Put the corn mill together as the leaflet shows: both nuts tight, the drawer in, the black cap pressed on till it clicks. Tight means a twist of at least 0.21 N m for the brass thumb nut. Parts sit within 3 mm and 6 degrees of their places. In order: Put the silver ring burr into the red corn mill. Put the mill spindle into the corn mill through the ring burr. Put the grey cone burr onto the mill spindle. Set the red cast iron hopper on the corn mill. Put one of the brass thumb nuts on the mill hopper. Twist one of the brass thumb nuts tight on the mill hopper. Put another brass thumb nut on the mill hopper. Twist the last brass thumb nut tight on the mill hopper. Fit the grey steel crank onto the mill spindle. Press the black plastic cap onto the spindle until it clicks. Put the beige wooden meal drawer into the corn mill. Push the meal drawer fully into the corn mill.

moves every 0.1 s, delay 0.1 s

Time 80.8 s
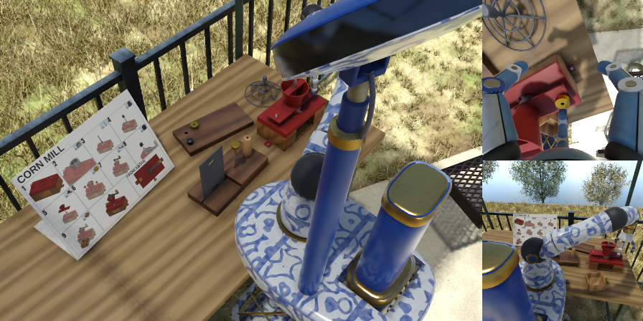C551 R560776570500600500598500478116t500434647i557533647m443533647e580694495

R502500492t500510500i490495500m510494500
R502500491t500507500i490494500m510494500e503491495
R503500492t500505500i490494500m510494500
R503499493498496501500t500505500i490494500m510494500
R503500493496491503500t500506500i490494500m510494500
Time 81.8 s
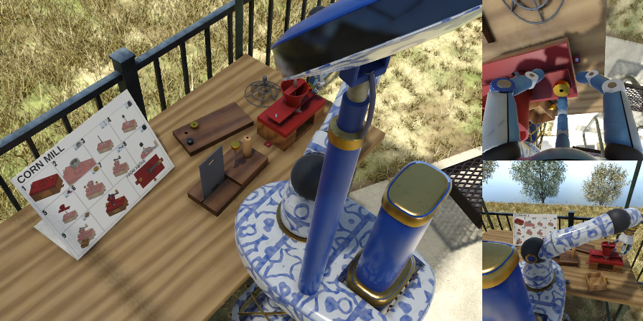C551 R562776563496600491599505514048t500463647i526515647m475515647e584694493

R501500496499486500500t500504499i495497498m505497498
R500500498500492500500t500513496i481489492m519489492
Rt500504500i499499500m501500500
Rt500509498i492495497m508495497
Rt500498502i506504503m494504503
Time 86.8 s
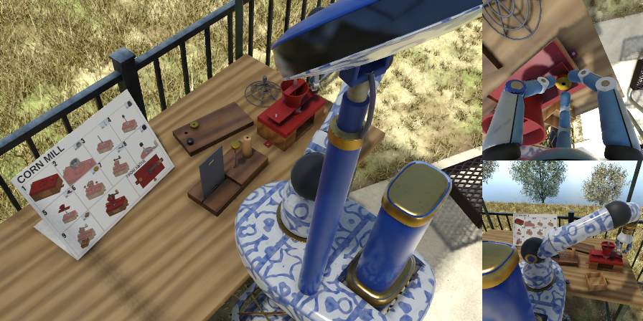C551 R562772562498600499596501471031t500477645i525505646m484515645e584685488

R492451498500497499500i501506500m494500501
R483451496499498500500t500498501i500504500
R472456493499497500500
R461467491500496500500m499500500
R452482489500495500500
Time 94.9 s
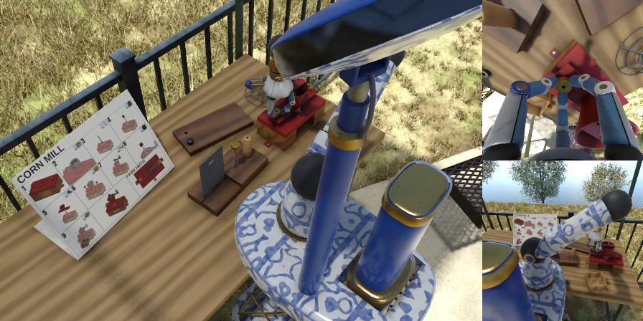C551 R532773529500600500548500588021t500482646i517510646m484509647e587676480

R500500500500532500500
R499500500500538500500t500509497i488492494m513495494
R500500500500536500500t500510496i486491493m515494493
R500499500500523500500t500511495i485490491m516493491
Rt500512494i483490491m516492491
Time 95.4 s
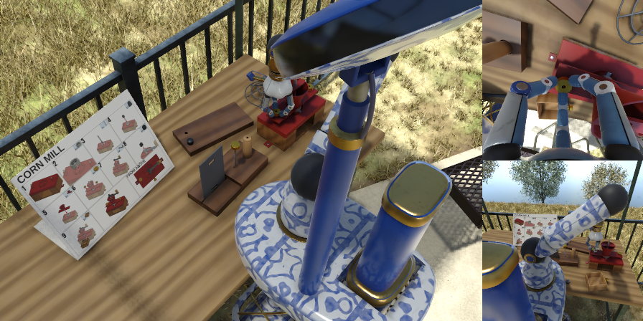C551 R532773529500600500584500553021t500483646i517510646m484510647e583672480

Rt500510495i486492492m514493493
Rt500508497i488494494m511495495
hold
hold
R500498500500497500500m511495495
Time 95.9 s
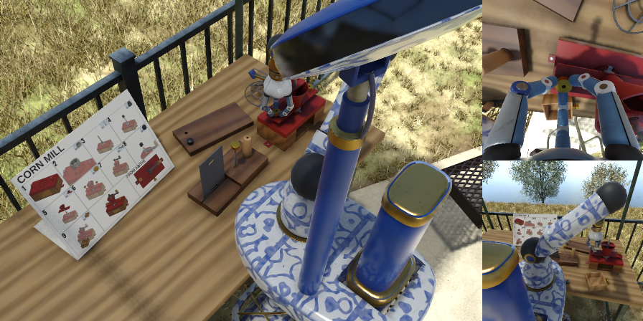C551 R532773529500600500588500548021t500482646i518510646m485509646e582672479

R500497500500492500500
R500497500500483500500
R500498500500475500500
R500499500500472500500t500509496i487493493m512494494
R500499500500473501500t500510495i485492492m513493493
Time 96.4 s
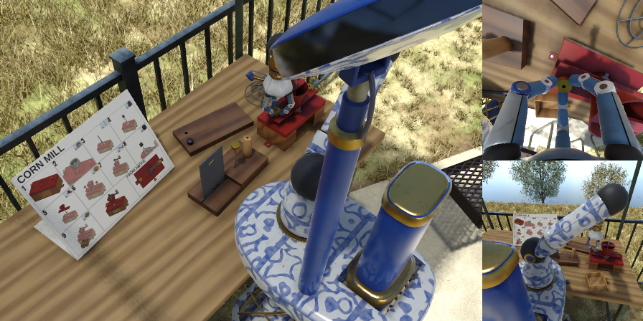C551 R532772529500600500571500571021t500482647i518510646m485510646e585674480

R500499500500479500500t500511494i483491491m515492492
R500499500500486500500t500512494m516492492
R499499500500493500500
Rt500507497i488493494m511495495
hold
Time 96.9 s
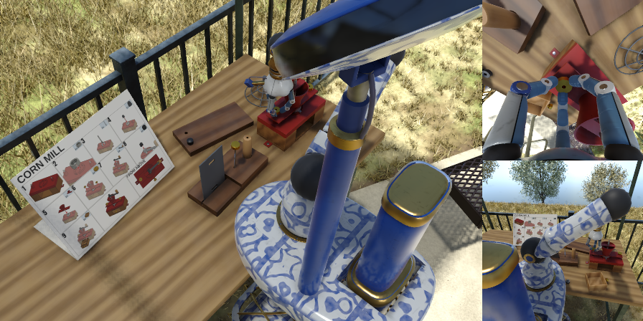C551 R532772529500600500548500588021t500483646i517510646m485509646e587675480

hold
hold
R500501499500500499500
R500502499
R500503500
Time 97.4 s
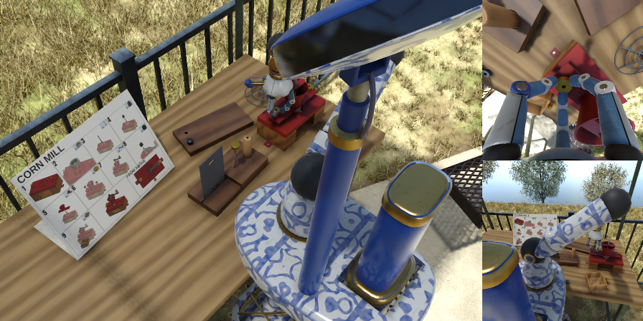C551 R532772529501600500548499588021t500482646i517510646m484509647e586675480

R500503500
R500504500
R500504500
R500499500t501509496i487493493m512495494
Ri486493493m513495494
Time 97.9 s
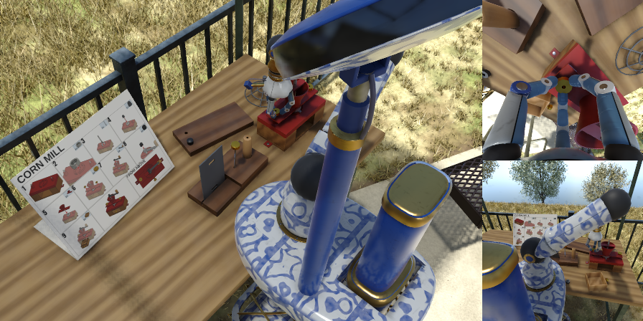C551 R532773529501600500548499588021t500482646i517510646m485509646e586676481

R500500500
hold
hold
hold
R500500500500516500500t501508497i487493494m511495495
R500500500500532500500
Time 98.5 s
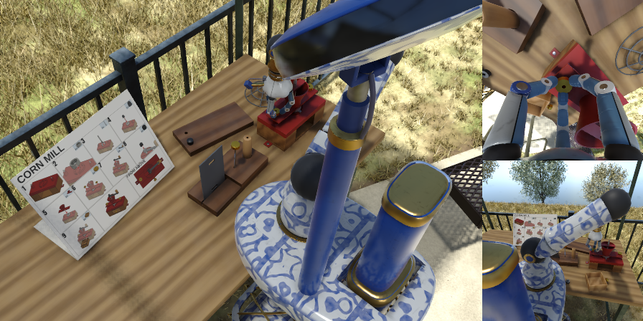C551 R532773529501600500556499583021t500483646i517510646m485510646e585675480

R500500500500538500500t501508496i487493493m512495494
R499499500501536500500t501510495i485492492m514494493
R500499500501523500500t501511495i484491491m515493492
Rt501512495i483491491m516492492
Rt501509496i485492492m514494493
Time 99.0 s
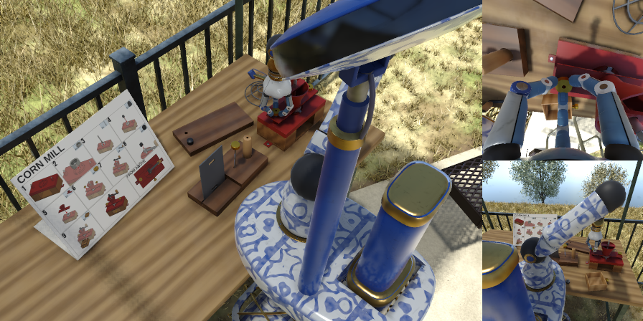C551 R532773529501600500588499547021t500483646i517510646m485509646e581671479

Rt501507497i487493494m511495495
Rt501507497
R500498500500496500500
R500497500499491500500t501508497
R500497500499483500500
R500498501500476500500
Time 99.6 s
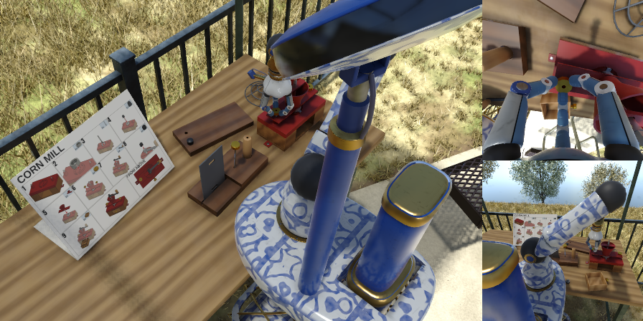C551 R532772529501600500583500556021t500482646i517510646m484509646e582672479

R500498500500472500500t501509496i486493493
R500499500499473500500t501510495i485492492m514494493
R499499500499479500500t501511494i484491491m515493492
R500499500500486500500i483490491m516493492
R500499500500493500500t501511495
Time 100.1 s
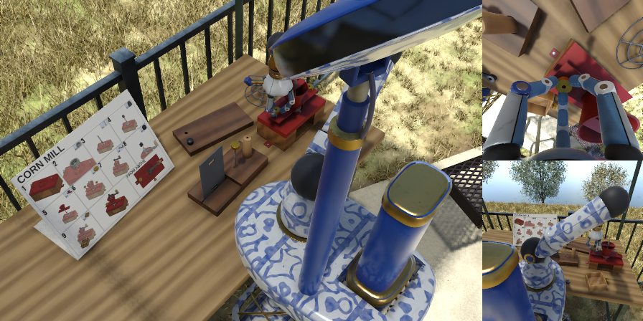C551 R532772529501600500551500586021t500483646i517510646m484509646e585675480

R500500500t501507497i487493493m511495495
Rt501507497i487493494
Rt501507497i487493493
Rt501507497
R500500500501500500500
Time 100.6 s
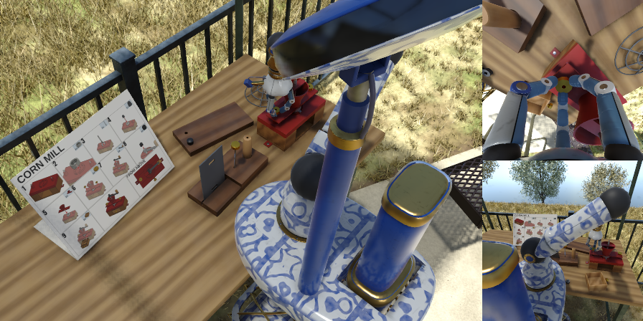C551 R532772529501600500548500588021t500483646i517510646m484509646e585675480

R500501500
R500503500501500500500
R500504500
R500504499
R500504499
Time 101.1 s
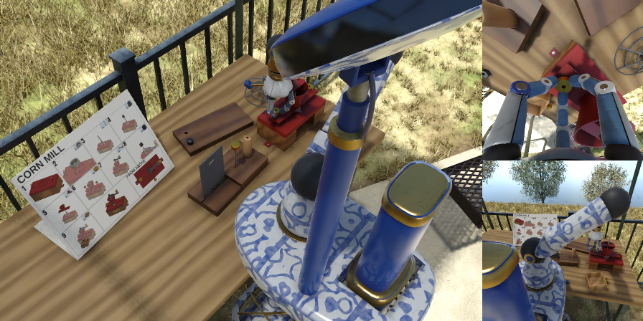C551 R532773529501600501548499588021t500482646i517510646m484509646e585675480

R500499500t501509496i486492493m513495494
R500499500t501509496i485491493m514495494
Rt501509496
Rt501509496
hold
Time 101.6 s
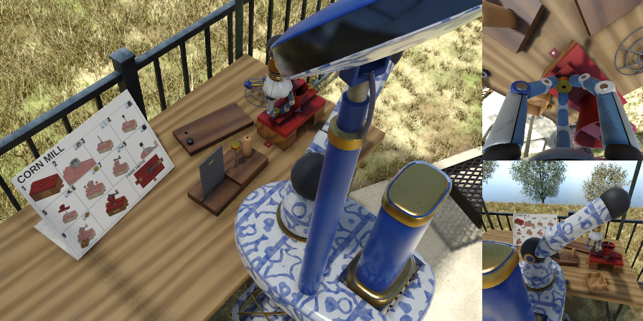C551 R532773529501600501548499588021t500483646i518510646m485510646e585675480

hold
R500500500500516500500t501507497i486493493m510495495
R500500500500532500500t501507497
R499500500501538500500t501508497i485493493m511495495
R500499501501536500500t501509496i484492492m513494494
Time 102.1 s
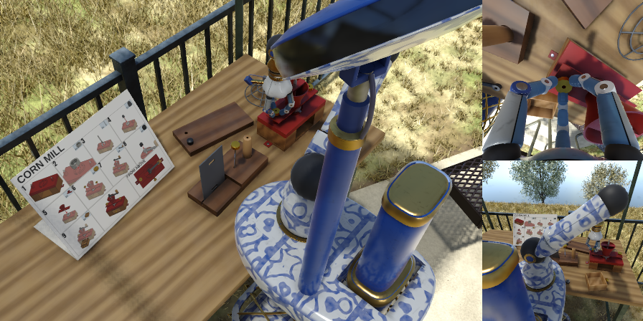C551 R532773529501600501572499570021t500483646i517510646m484510646e583673480

R500499500500522500500t501511495i483491491m515493492
R500500500500508500500t501511495i483490491m516493492
Rt501509496i485491492m514494493
Rt501507497i487492493m511496495
R500499500t501507497
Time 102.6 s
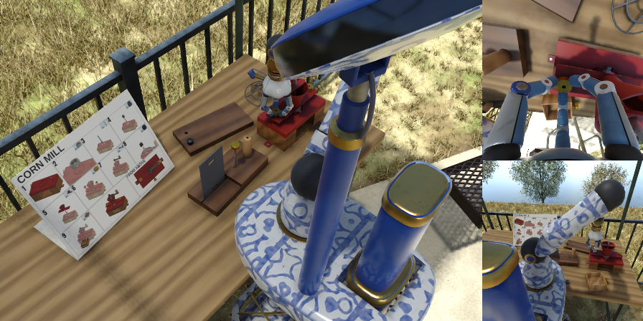C551 R532773529501600501588498548021t500483646i517510646m484509646e580670479

R500498500500496500500t501507497i486493493
R500497500500491500500t501507497
R500497500499483501500
R500498500499476501500
R500499500499473501500t501508497i486492493m512495495
